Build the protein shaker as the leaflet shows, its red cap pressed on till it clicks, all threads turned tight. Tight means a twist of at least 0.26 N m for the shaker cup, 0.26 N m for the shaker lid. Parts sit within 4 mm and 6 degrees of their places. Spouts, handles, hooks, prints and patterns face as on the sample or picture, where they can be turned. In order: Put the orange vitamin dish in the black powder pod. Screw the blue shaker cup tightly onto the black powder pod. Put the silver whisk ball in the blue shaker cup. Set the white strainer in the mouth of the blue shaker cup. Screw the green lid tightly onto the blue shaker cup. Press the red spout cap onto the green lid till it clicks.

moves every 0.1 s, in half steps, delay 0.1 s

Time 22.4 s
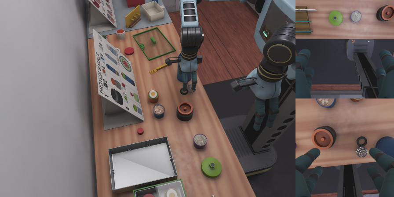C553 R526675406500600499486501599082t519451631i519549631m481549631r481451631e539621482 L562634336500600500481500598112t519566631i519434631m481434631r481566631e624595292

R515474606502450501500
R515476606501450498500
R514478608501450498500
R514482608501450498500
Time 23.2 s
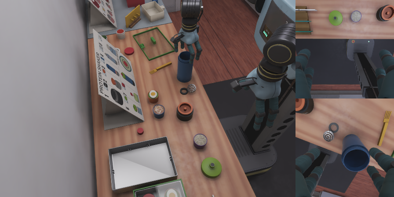C553 R530669438500600499438501578082t519451631i519549631m481549631r481451631e552620512 L562634336500600500481500598112t519566631i519434631m481434631r481566631e624595292

R507532546501468498500
R504530521501478498500
hold
hold
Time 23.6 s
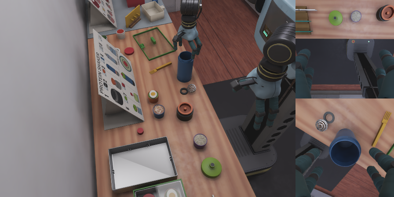C553 R530673443501600499427501568082t519451631i519549631m481549631r481451631e555622516 L562634336500600500481500598112t519566631i519434631m481434631r481566631e624595293

hold
hold
hold
R502518501
R502534501
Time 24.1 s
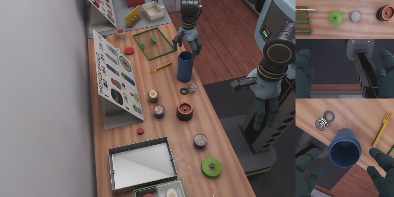C553 R530674443501600499427501568082t519451631i519549631m481549631r481451631e555622516 L562634336500600500481500598112t519566631i519434631m481434631r481566631e624595292

R502552501501500503500
R504560500
R504558500e497510497
R504548500
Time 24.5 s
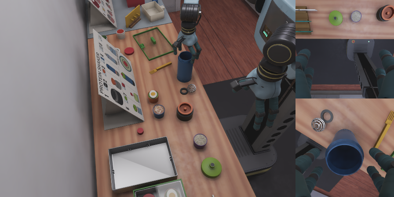C553 R530682443500600500427500568082t519451631i519549631m481549631r481451631e555625516 L562634336500600500481500598112t519566631i519434631m481434631r481566631e624595293

R504532502
hold
hold
R502504501
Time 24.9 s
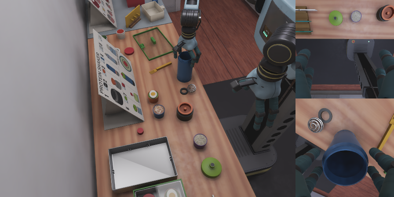C553 R531686443500600500427500568082t519451631i519549631m481549631r481451631e555625516 L562634336500600500481500598112t519566631i519434631m481434631r481566631e624595293

hold
hold
hold
hold
R501502498
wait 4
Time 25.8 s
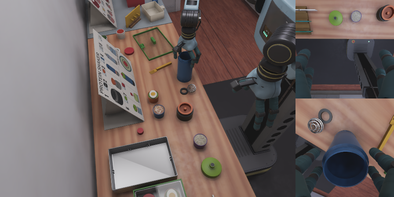C553 R530686443500600500427500568082t519451631i519549631m481549631r481451631e555625515 L562634336500600500481500598112t519566631i519434631m481434631r481566631e624595293

Rt500512500i500488500m500488500r500512500
hold
Rt500512500i500488500m500488500r500511500
Rt500502500i500489500r500511500
Rt500511499i500483498m500482498r500517498
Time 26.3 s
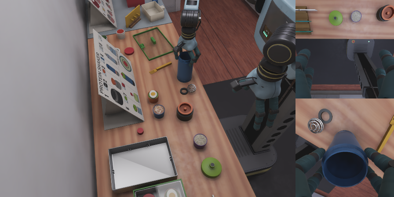C553 R530686443500600500427500568063t519460631i519539631m481541631r481461631e555625515 L562634336500600500481500598112t519566631i519434631m481434631r481566631e624595293

Rt500524495i500465491m500464491r500534491
Rt500534490i500453482m500451482r500548482
Ri500453482
Rt499531491r500546483
hold
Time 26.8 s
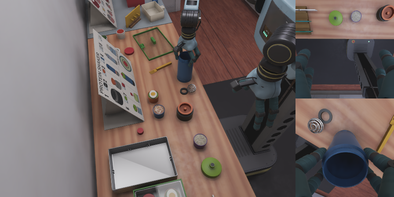C553 R530686443500600500427500568059t520463630i519538631m481539631r481463631e555625515 L562634336500600500481500598112t519566631i519434631m481434631r481566631e624595293

hold
R502484501
R502466501
R501442498500498500500
R502428496500492500500
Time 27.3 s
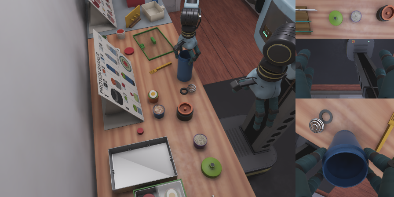C553 R530683443500600500427500568059t520463630i519538631m481539631r481463631e555625516 L562634336500600500481500598112t519566631i519434631m481434631r481566631e624595293

R500422485500478500500
R499428471500466500500
R497438455500456500500
R495448444500452500500
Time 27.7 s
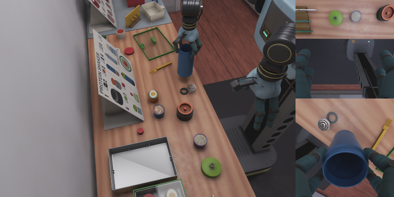C553 R530671440500600500419500559059t520463630i519538631m481539631r481463631e554621514 L562634336500600500481500598112t519566631i519434631m481434631r481566631e624595293

R495458433501450498500
R495466429500450500500
R495474424500450500500e463476428
R495480424500450500500
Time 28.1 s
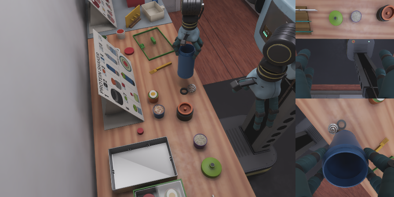C553 R529664429500600500405500532059t520463630i519538631m481539631r481463631e546618503 L562634336500600500481500598112t519566631i519434631m481434631r481566631e624595293

R494486422500450500500
R494490420500450500500
R494492420499450502500
R494494420497450501500
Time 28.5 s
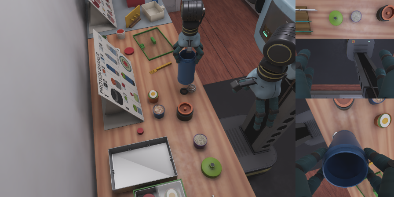C553 R528662418501600501400501509059t520463630i519538631m481539631r481463631e542616494 L562634336500600500481500598112t519566631i519434631m481434631r481566631e624595293

R494496422497450501500
R494498422497450501500
R494500422499450502500
R494500420499450502500
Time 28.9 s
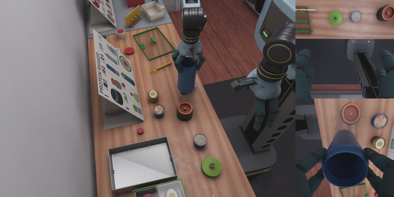C553 R526661403500600500402500479059t520463630i519538631m481539631r481463631e539615478 L562634336500600500481500598112t519566631i519434631m481434631r481566631e624595293

R494502420499450502500
R494506422498450499500
R493512423498450499500
R494520430498452499500t499530492i501453482m501452482r501546483
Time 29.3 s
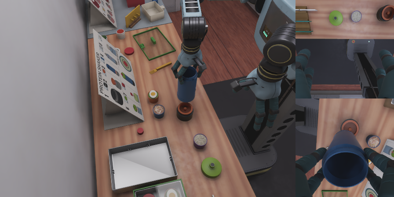C553 R525662391501600501412501453059t520463630i519538631m481539631r481463631e539616465 L562634336500600500481500598112t519566631i519434631m481434631r481566631e624595293

R497530449497456501500i501453482m501452482r501546483
R499538471499464502500i501453482m501452482r501546483
R500530489499476502500i501453482m501452482r501546483
Ri501453482m501452482r501546483
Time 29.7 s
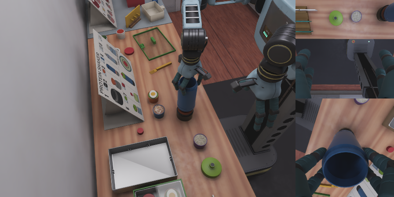C553 R524666384500600501423501436058t520463630i519538631m481539631r481463631e539618459 L562634336500600500481500598112t519566631i519434631m481434631r481566631e624595293

R502508501i501453482m501452482r501546483
Ri502453482m502452482r502546483
Rt498530492i502453482m502452482r502546483
Ri502453482m502452482r502546483
Ri502453482m502452482r502546483
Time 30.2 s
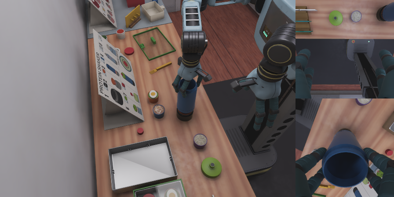C553 R524667383500600500425500434059t519463630i519538631m481539631r481463631e539618459 L562634336500600500481500598112t519566631i519434631m481434631r481566631e624595293

Ri502453482m502452482r502545483
R502500505i502453482m502452482r502545483
Ri502453482m502452482r502545483
R502500505i502453482m502452482r502545483
Ri502453482m502452482r502545483
Ri502453482m502452482r502545483
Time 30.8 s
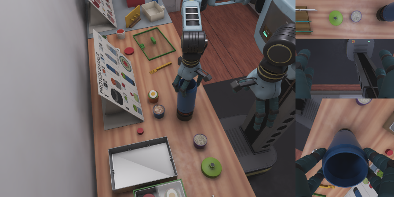C553 R524667384500600500425500434059t519463630i519538631m481539631r481463631e539618459 L562634336500600500481500598112t519566631i519434631m481434631r481566631e624595293

Ri502453482m502452482r502545483
Ri502453482m502452482r502545483
Ri502453482m502452482r502545483
R503502503i502453482m502452482r502545483
R503506503499500502500i502453482m502452482r502545483
R504510502i502453482m502452482r502545483
R504512502i502453482m502452482r502545483
R504512502499500502500i502453482m502452482r502545483
R503512503i502453482m502452482r502545483
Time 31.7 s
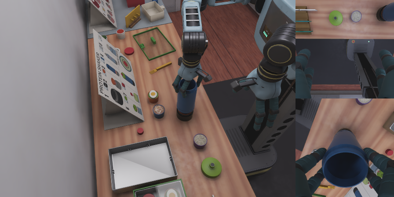C553 R524668384499600500425500434059t519463630i519538631m481539631r481463631e539619459 L562634336500600500481500598112t519566631i519434631m481434631r481566631e624595293

R501514503i502453482m502452482r502545483
R501514503i502453482m502452482r502545483
R501514503i502453482m502452482r502545483
R503514503i502453482m502452482r502545483
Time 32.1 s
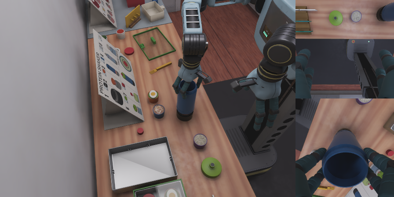C553 R524670384499600500425499434059t519463630i519538631m481539631r481463631e539620459 L562634336500600500481500598112t519566631i519434631m481434631r481566631e624595293

R503514503i502453482m502452482r502545483
R503514503i502453482m502452482r502545483
R501514503i502453482m502452482r502545483
R501514503i502453482m502452482r502545483
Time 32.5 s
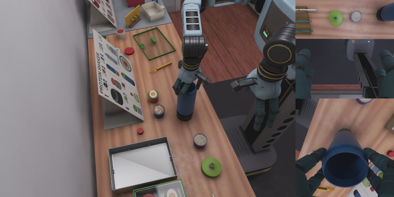C553 R524672384499600500425499434059t519463630i519538631m481539631r481463631e539621459 L562634336500600500481500598112t519566631i519434631m481434631r481566631e624595293

R501512503i502453482m502452482r502545483
Ri502453482m502452482r502545483
Ri502453482m502452482r502545483
Ri502453482m502452482r502545483
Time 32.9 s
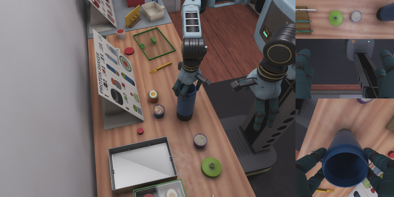C553 R524674384499600500425499434059t519463630i519538631m481539631r481463631e539621459 L562634336500600500481500598112t519566631i519434631m481434631r481566631e624595293

Ri502453482m502452482r502545483
Ri502453482m502452482r502545483
Ri502453482m502452482r502545483
R502504501500514500500i502453482m502452482r502545483
R502508501500540500500i502453482m502452482r502545483
R502512501498574499500i502453482m502452482r503545483
R502516501497606501500i503453482m503452482r503545483
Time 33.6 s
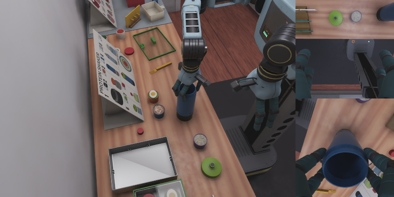C553 R524674384499600500420499439059t519463630i519538631m481539631r481463631e539621459 L562634336500600500481500598112t519566631i519434631m481434631r481566631e624595293

R501518503497626501500i503453482m503452482r503545483
R501516503498638499500i503453482m503452482r503545483
R501514503498644499500i503453482m503452482r503545483
R501514503498646499500i503453482m503452482r503545483
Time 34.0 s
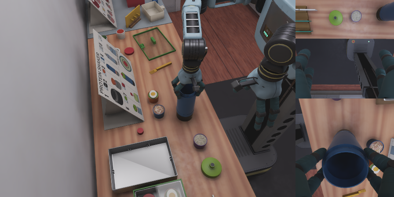C553 R524675383499600499400499505059t519463630i519538631m481539631r481463631e539622459 L562634336500600500481500598112t519566631i519434631m481434631r481566631e624595293

R501512503498646499500i503453482m503452482r503545483
R501512503498646499500i503453482m503452482r503545483
R501512503498646499500i503453482m503452482r503545483
R500512504498646499500i503453482m503452482r503545483
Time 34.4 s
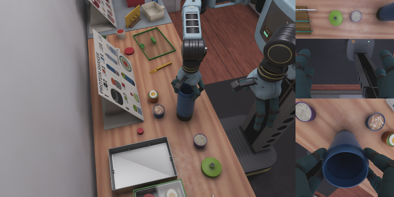C553 R524675383499600500425499567059t519463630i519538631m481539631r481463631e539622459 L562634336500600500481500598112t519566631i519434631m481434631r481566631e624595293

R500512504498646499500i503453482m503452482r503545483
R500512504497646501500i503453482m503452482r503545483
R500512504497646501500i503453482m503452482r503545483
R500512504497646501500i503453482m503452482r503545483
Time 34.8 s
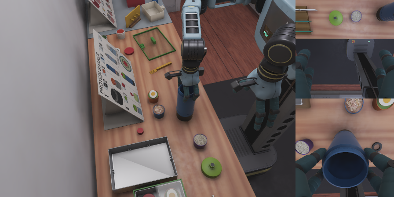C553 R524675383499600500504500600059t519463630i519538631m481539631r481463631e539622459 L562634336500600500481500598112t519566631i519434631m481434631r481566631e624595293

R500512504497646501500i503453482m503452482r503545483
R500512504497646501500i503453482m503452482r503545483
R500512504497646501500i503453482m503452482r503545483
R500512504497646501500i503453482m503452482r503545483
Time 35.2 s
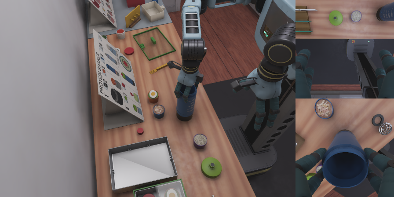C553 R524675384499600500573500569059t519463630i519538631m481539631r481463631e539622459 L562634336500600500481500598112t519566631i519434631m481434631r481566631e624595293

R502512505497646501500i503453482m503452482r503545483
R503512503497646501500i503453482m503452482r503545483
R503512503497646501500i503453482m503452482r503545483
R503512503499644502500i503453482m503452482r503545483
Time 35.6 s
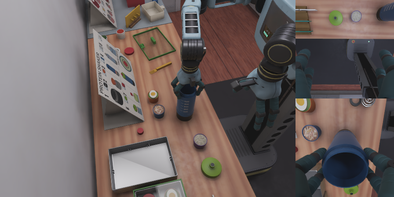C553 R524675384500600500600500507059t519463630i519538631m481539631r481463631e539622459 L562634336500600500481500598112t519566631i519434631m481434631r481566631e624595293

R503514503499644502500i503453482m503452482r503545483
R503512503499646502500i503453482m503452482r503545483
R503512503499646502500i503453482m503452482r503545483
R503512503500646500500i503453482m503452482r503545483
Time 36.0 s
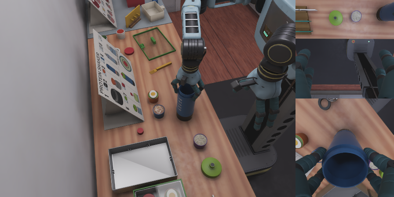C553 R524675384499600499570500428059t519463630i519538631m481539631r481463631e539622460 L562634336500600500481500598112t519566631i519434631m481434631r481566631e624595293

R501512503500622500500i503453482m503452482r503545483
R501512503500582500500i503453482m503452482r503545483
Ri503453482m503452482r503545483
Ri503453482m503452482r503545483
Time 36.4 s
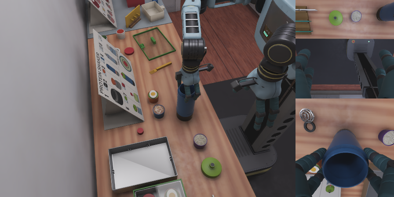C553 R524675384499600499519499402059t519463630i519538631m481539631r481463631e539622460 L562634336500600500481500598112t519566631i519434631m481434631r481566631e624595293

Ri503453482m503452482r503545483
Rt499530493i503453482m503452482r503545483
Ri503453482m503452482r503545483
R501508503t499516498i502474495m502474495r502525495
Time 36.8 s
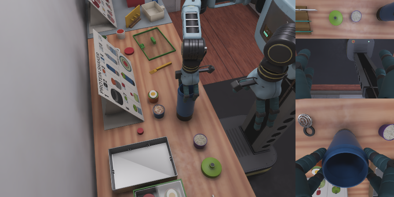C553 R524675384499600499512499401059t519463630i519538631m481540631r481462631e539622460 L562634336500600500481500598112t519566631i519434631m481434631r481566631e624595293

R501502503501500498500t499500500i500501500m500501500r500501500
R501500503t500498500i500502500m500502500r500498500
Rt500497500i500504500m500504500r500496500
R503500503t500490500i500509500m500509500r500490500
Rt500486500i500513500m500513500r500486500
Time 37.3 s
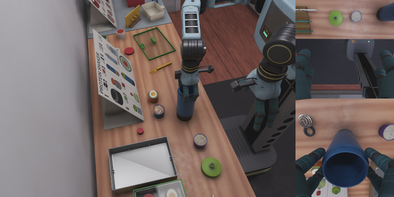C553 R524675384500600500512500401070t519457631i519544631m481545631r481457631e539622460 L562634336500600500481500598112t519566631i519434631m481434631r481566631e624595293

Rt499490500i500509500m500507500r500491500
Rt499497500i500503500m500502500r500496500
hold
R502500501500486500500
R502500501500460500500
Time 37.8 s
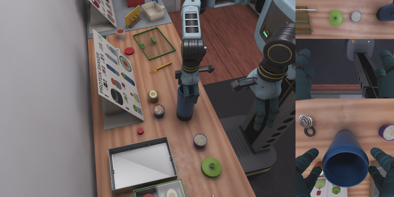C553 R524675384500600500512500401087t518449631i519551631m481551631r481449631e539622460 L562634336500600500481500598112t519566631i519434631m481434631r481566631e624595293

R502500501500424500500
R501502503500390500500
R503502503500368500500
R503502503500356500500
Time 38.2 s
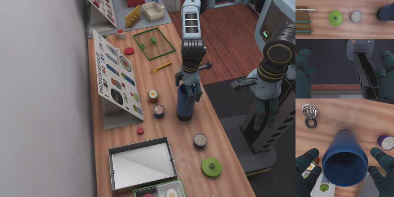C553 R524675384500600500550500414086t518449631i519551631m481551631r481449631e539622460 L562634336500600500481500598112t519566631i519434631m481434631r481566631e624595293

R503502503500350500500
R501502503500348500500
R501502503499346502500
R501502503499346502500
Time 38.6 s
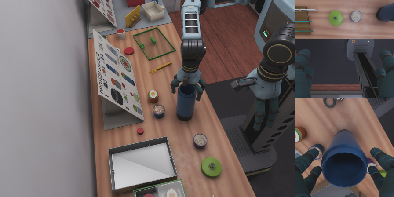C553 R524675384500600500597500476086t518449631i519551631m481551631r481449631e539622460 L562634336500600500481500598112t519566631i519434631m481434631r481566631e624595293

R501502503499346502500
R503500503500346500500
R503500503500346500500
R503502503500346500500
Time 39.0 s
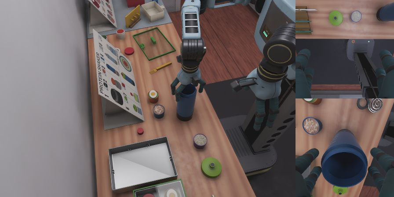C553 R524675384500600500584500555086t518449631i519551631m481551631r481449631e539622460 L562634336500600500481500598112t519566631i519434631m481434631r481566631e624595293

R501502503499346502500
R501502503499346502500
R501502503499346502500
R501502503500346500500
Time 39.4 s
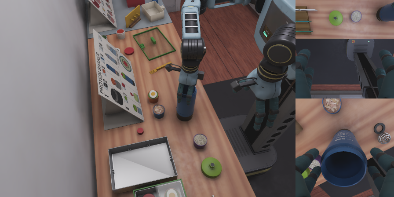C553 R524675384500600500516500599086t518449631i519551631m481551631r481449631e539622460 L562634336500600500481500598112t519566631i519434631m481434631r481566631e624595293

R502502501500348500500
R504500502500348500500
R503500503500346500500
R503500503500346500500
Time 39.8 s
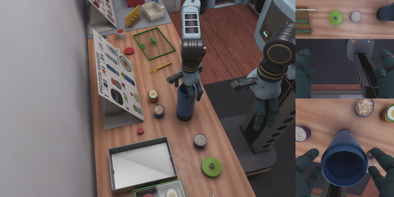C553 R524675384500600500447500585086t518449631i519551631m481551631r481449631e539623459 L562634336500600500481500598112t519566631i519434631m481434631r481566631e624595293

R501502503500346500500
R501502503500346500500
R501502503500346500500
R501502503500346500500
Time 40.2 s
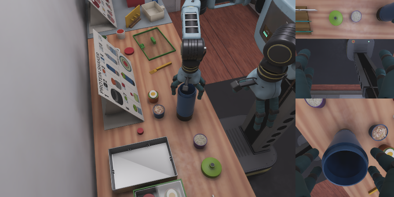C553 R524675384500600500402500519086t518449631i519551631m481551631r481449631e539623459 L562634336500600500481500598112t519566631i519434631m481434631r481566631e624595293

R501502503500346500500
R501502503500348500500
R503500503500362500500
R503500503500386500500
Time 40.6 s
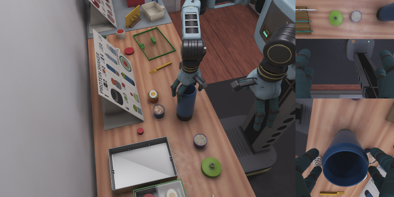C553 R524675384500600500426500433086t518449631i519551631m481551631r481449631e539623459 L562634336500600500481500598112t519566631i519434631m481434631r481566631e624595293

R503500503500420500500
R501502503500454500500
hold
hold
